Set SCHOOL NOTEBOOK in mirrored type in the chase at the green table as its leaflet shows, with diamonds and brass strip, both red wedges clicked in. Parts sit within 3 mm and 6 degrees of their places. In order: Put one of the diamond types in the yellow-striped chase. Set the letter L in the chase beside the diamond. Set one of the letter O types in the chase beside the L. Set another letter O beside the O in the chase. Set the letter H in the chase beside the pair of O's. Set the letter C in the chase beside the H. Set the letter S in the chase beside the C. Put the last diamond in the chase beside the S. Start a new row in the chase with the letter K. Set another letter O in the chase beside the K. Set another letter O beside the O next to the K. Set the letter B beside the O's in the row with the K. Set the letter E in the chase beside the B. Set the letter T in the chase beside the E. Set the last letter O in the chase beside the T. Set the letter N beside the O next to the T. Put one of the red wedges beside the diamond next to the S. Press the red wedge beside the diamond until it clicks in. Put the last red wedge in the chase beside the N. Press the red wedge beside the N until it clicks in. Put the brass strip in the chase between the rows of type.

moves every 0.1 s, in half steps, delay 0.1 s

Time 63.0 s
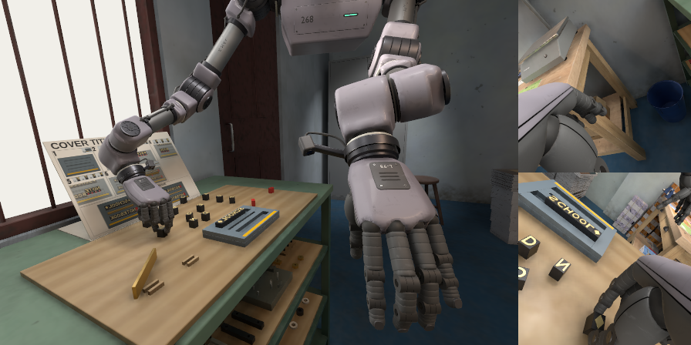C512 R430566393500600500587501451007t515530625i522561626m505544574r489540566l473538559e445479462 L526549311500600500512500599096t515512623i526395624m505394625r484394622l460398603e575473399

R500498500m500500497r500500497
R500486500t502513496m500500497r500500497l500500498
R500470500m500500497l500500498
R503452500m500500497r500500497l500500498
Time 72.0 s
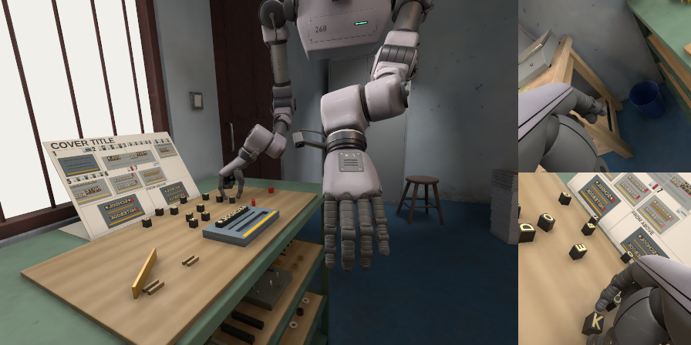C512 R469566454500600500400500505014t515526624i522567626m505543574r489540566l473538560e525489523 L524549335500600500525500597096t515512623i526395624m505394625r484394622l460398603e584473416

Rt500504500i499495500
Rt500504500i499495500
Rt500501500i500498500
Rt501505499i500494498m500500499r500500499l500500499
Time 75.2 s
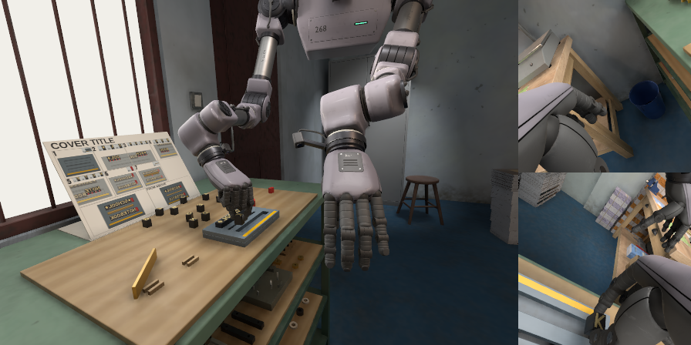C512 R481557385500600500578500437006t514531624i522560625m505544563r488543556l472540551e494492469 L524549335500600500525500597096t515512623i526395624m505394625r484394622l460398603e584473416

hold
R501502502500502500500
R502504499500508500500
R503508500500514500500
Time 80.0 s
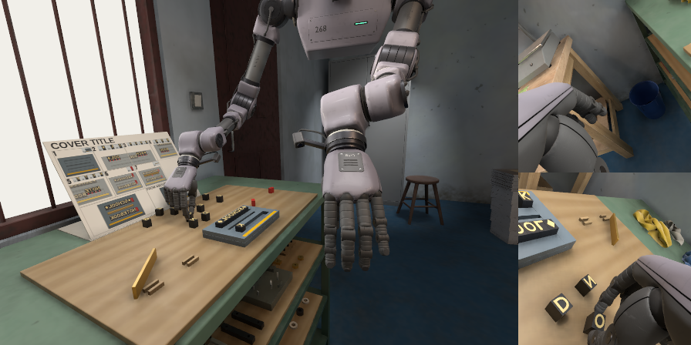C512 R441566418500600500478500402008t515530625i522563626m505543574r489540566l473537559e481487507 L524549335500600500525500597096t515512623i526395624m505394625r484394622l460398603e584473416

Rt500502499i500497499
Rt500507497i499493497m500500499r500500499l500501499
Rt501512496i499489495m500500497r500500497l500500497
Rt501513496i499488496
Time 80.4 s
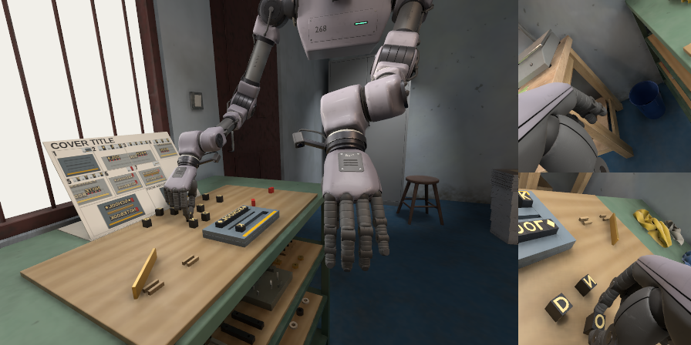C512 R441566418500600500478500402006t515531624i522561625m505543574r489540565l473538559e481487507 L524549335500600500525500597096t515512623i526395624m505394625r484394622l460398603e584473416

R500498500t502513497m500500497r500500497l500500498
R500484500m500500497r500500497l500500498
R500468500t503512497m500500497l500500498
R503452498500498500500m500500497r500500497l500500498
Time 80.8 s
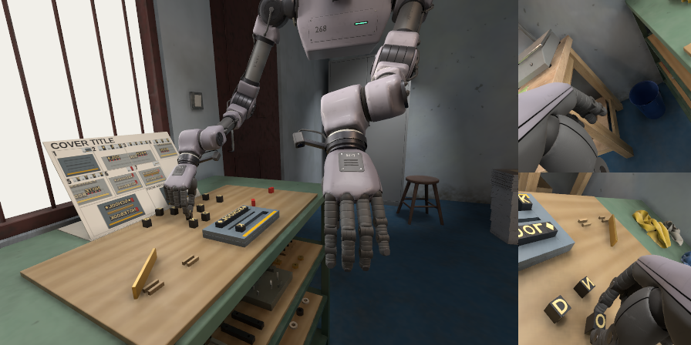C512 R441564418500600500478500402005t514532624i522561626m505543569r489540561l473538556e481487508 L524549335500600500525500597096t515512623i526395624m505394625r484394622l460398603e584473416

R510444493500492500500
R530452477500476500500t504511496m500500497r500501497l500501498
R555468461500458500500
R584482442500438500500m500500497r500501498l500501498
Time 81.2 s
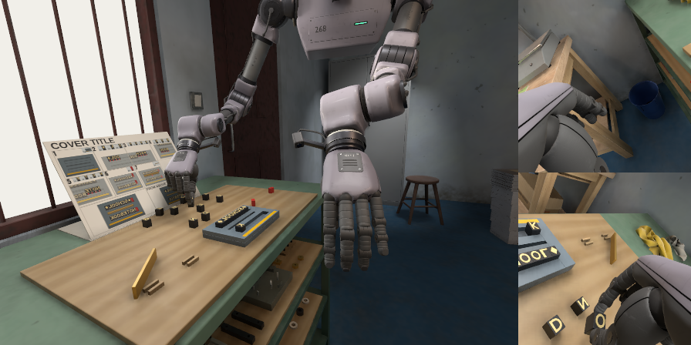C512 R446554415499600500491500400005t514532624i522561626m505543566r488541558l473538553e477484511 L524549335500600500525500597096t515512623i526395624m505394625r484394622l460398603e584473416

R598494431502426499500
R604500426502422499500
R606504425499420498500t502511497m500501499r500502499l500501499
R600512430500424497500
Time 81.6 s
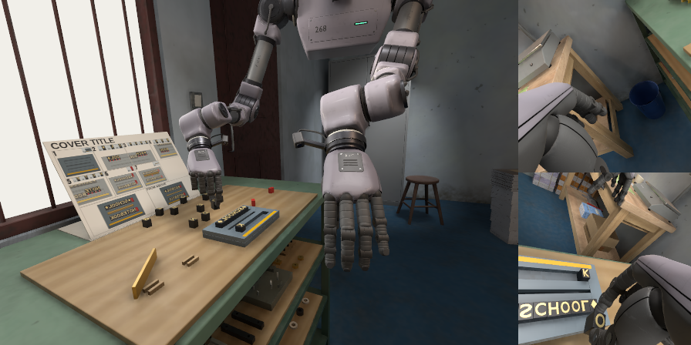C512 R467553400499600500544500410005t515532624i522561626m505543564r488542556l473539552e484490497 L524549335500600500525500597096t515512623i526395624m505394625r484394622l460398603e584473416

R585520440502436499500
R557518459500458500500
R530514480500478500500
R511510494502490499500
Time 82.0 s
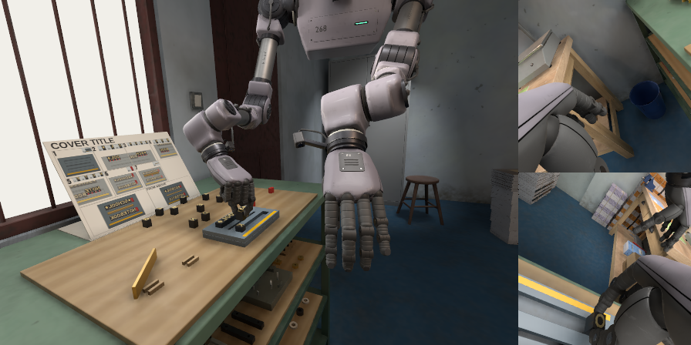C512 R483556389499600500576500435006t515532624i522561625m505544563r488543556l472540551e495493475 L524549335500600500525500597096t515512623i526395624m505394625r484394622l460398603e584473416

hold
hold
hold
R500500500499502498500
R500504500499508498500
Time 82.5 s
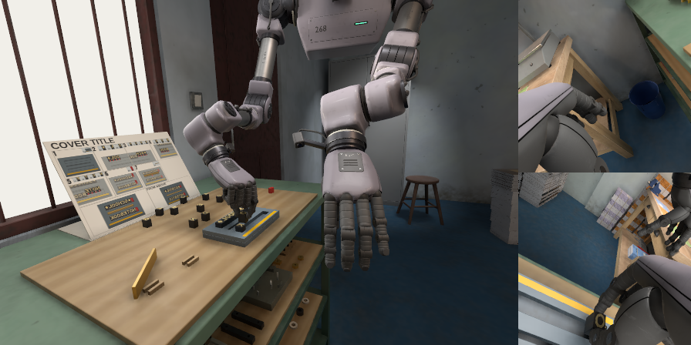C512 R483557389500600500578500437006t515532624i522561625m505544563r488543556l472540551e495493473 L524549335500600500525500597096t515512623i526395624m505394625r484394622l460398603e584473416

R500508500498510497500
R502510499498508497500
R500510500
R500510500500500500500
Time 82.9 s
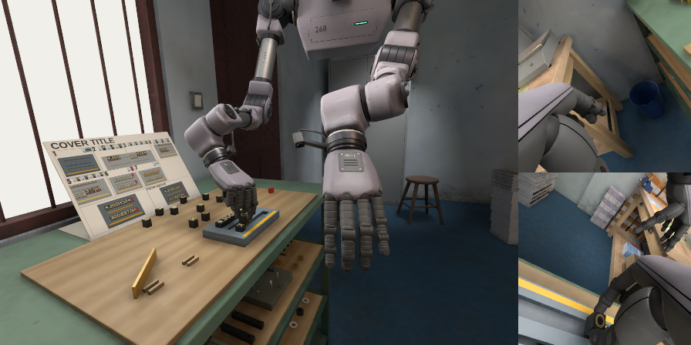C512 R484559389502600499574498433006t515532624i522561625m505544563r488543556l472540551e495493474 L524549335500600500525500597096t515512623i526395624m505394625r484394622l460398603e584473416

R500512500
R499510498
R499510498
R498510497t503511497i499487495m500501500l500501500
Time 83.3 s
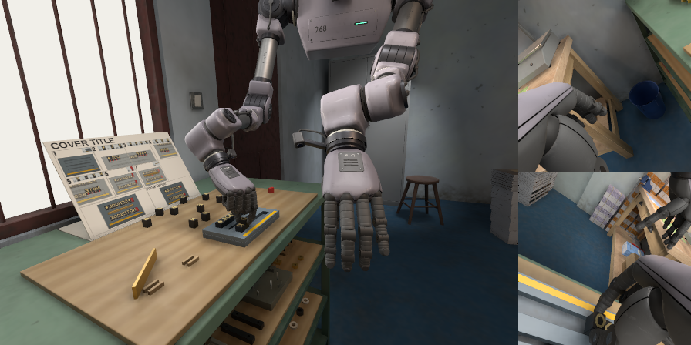C512 R483561389502600499574498433006t515532624i522561625m505544563r488543556l472540551e495493473 L524549335500600500525500597096t515512623i526395624m505394625r484394622l460398603e584473416

R499508496
hold
hold
hold
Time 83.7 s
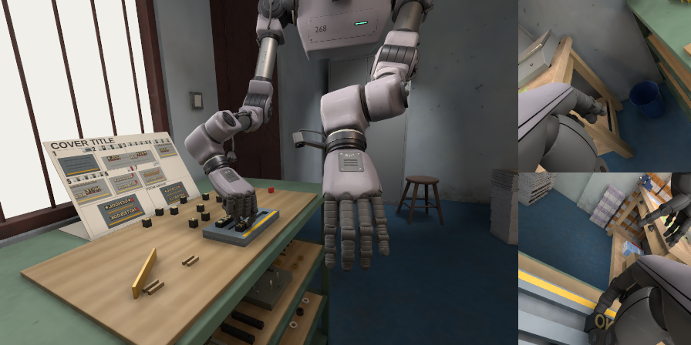C512 R483563388502600499574498433006t515531624i522560625m505545563r488543556l472540551e496493472 L524549335500600500525500597096t515512623i526395624m505394625r484394622l460398603e584473416

hold
hold
R497500500
hold
hold
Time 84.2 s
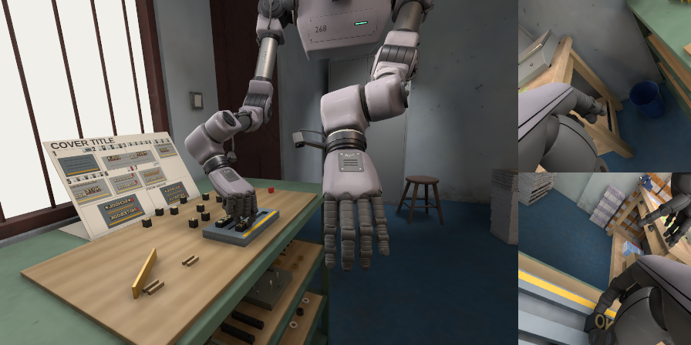C512 R483563388502600499574498433006t515531624i522560625m505545563r488543556l472540551e495493472 L524549335500600500525500597096t515512623i526395624m505394625r484394622l460398603e584473416

hold
R499500498t501506499i499494498
R499502498t499500500i500499500
Rt500499500i500501500
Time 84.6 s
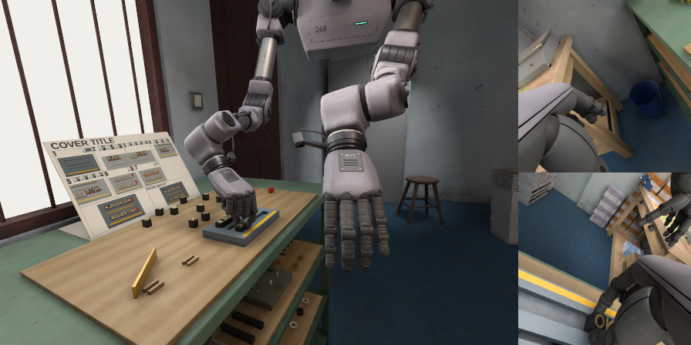C512 R483563388502600499574498433007t515531624i522561625m505545563r488543556l472540551e495493472 L524549335500600500525500597096t515512623i526395624m505394625r484394622l460398603e584473416

hold
Rt500499500i500501500
R500496500i500501500
R500486500t500495500i500505500m500500501
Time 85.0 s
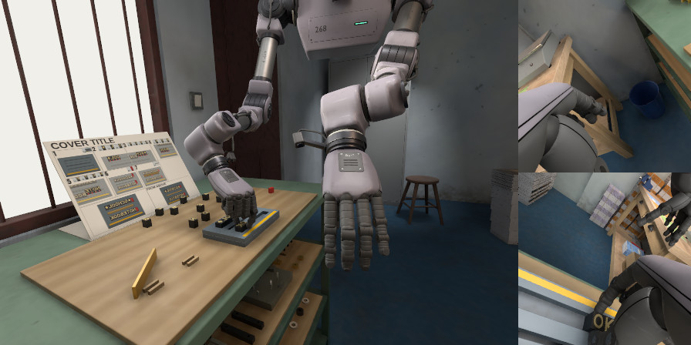C512 R483563388502600499574498433010t515529624i522563626m505545563r488543556l472540551e495493472 L524549335500600500525500597096t515512623i526395624m505394625r484394622l460398603e584473416

R498476501i500505500m500499505r500498504l500498504
R498466504500502500500m500498507r500499505l500499504
R493458510500506500500i500502500m500499508r500499505l500499504
R476464531500516500500m500500506r500499505l500499504
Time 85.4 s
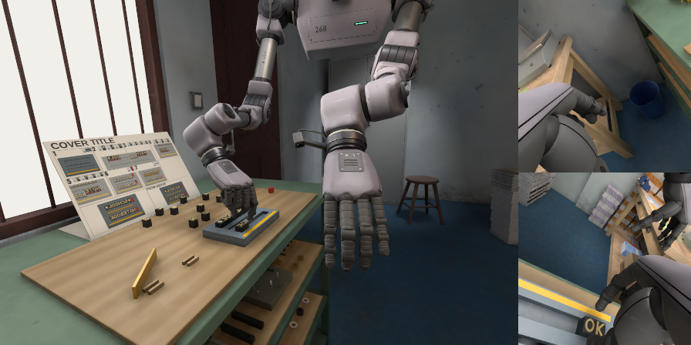C512 R483557388501600498573498432016t515525624i522568626m505543569r488542560l473539555e495493474 L524549335500600500525500597096t515512623i526395624m505394625r484394622l460398603e584473416

R455474554498528501500r500499505l500499504
R438488580497540502500m500500502r500499504l500499503
R427498596498550504500
R420502600498554504500r500499501
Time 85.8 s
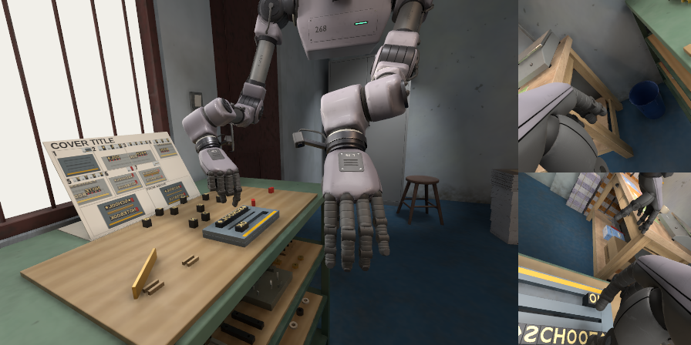C512 R472552401499600497555498416016t515524624i522568626m505544574r489541565l473538559e488492492 L524549335500600500525500597096t515512623i526395624m505394625r484394622l460398603e584473416

R418502600498554504500
R419500599498554504500
R419500602496554505500
R419502602498554507500
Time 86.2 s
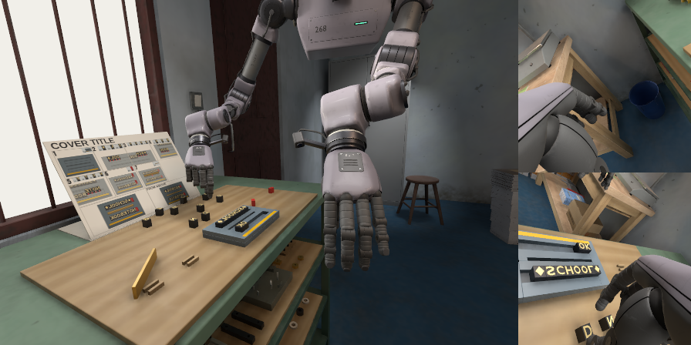C512 R454552423495600498516498401016t515524624i522568626m505543574r489540566l473538559e476481518 L524549335500600500525500597096t515512623i526395624m505394625r484394622l460398603e584473416

R420502600499554506500
R421506598501554504500
R421510598502552506500
R428522590500548507500
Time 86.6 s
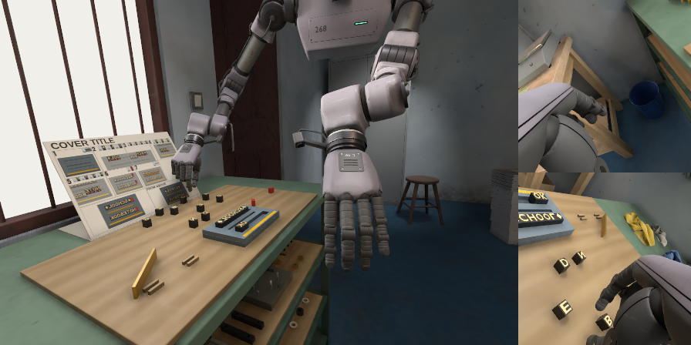C512 R436552445491600501476498403016t515524624i522568626m505543574r489540566l473538559e469466534 L524549335500600500525500597096t515512623i526395624m505394625r484394622l460398603e584473416

R436534578502542506500
R460536550501528504500
R476530528500516503500
R491516512501506502500
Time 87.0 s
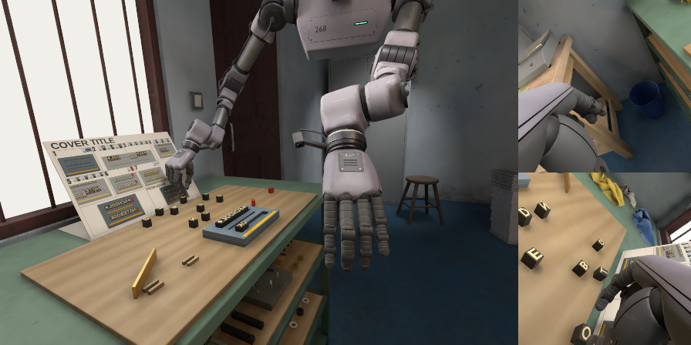C512 R424559459489599504452498413016t515524624i522568626m505543574r489540566l473538559e469463538 L524549335500600500525500597096t515512623i526395624m505394625r484394622l460398603e584473416

hold
hold
hold
R500512500500502500500
R502524499500504500500
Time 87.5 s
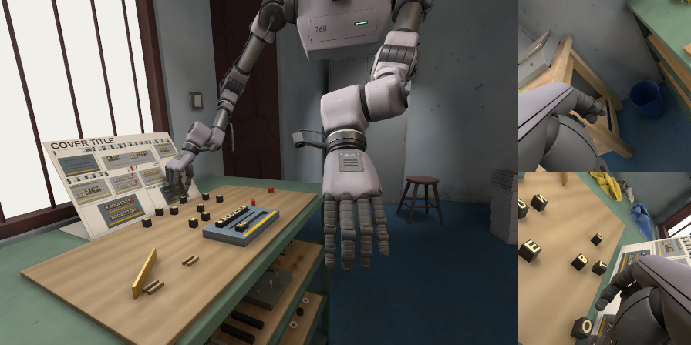C512 R424560460488599504450498413016t515524624i522568626m505543574r489540566l473538559e470464538 L524549335500600500525500597096t515512623i526395624m505394625r484394622l460398603e584473416

R502526499500504500500
R500522500t500501500i500498500
R498516501t500505500i499495500
R500510500
